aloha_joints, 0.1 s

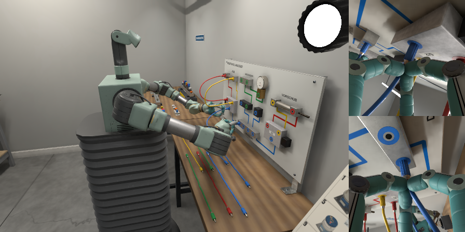R joints 68 19 -105 97 -17 -68 -1, 625 67 131, 88 48 -1, -37 66 -66, 1, tips 0 -7 135, 9 4 132, -8 2 130. L joints 68 55 -100 85 -112 -47 101, 629 218 177, 66 -74 16, 66 66 37, 0, tips 0 5 135, 8 -8 134, -6 -4 133. Torso joints 399. Base. Camera 95 -955 610, 16 92 -35, 98 -18 -4
[1.188, 0.961, -1.747, 1.477, -1.954, -0.822, 1.758, 0.00, 0.000, 0.005, 0.135, 0.008, -0.008, 0.134, -0.006, -0.004, 0.133, 1.188, 0.325, -1.834, 1.694, -0.298, -1.188, -0.021, 0.01, 0.000, -0.007, 0.135, 0.009, 0.004, 0.132, -0.008, 0.002, 0.130, 0.399, 0.000, 0.000, 0.000]

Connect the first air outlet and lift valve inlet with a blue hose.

[1.182, 0.973, -1.742, 1.498, -1.948, -0.814, 1.738, 0.18, 0.000, -0.016, 0.113, -0.020, 0.012, 0.103, 0.021, 0.011, 0.103, 1.182, 0.329, -1.832, 1.709, -0.293, -1.205, -0.029, 0.14, 0.000, 0.014, 0.113, -0.018, -0.010, 0.105, 0.017, -0.009, 0.106, 0.399, 0.000, 0.000, 0.000]
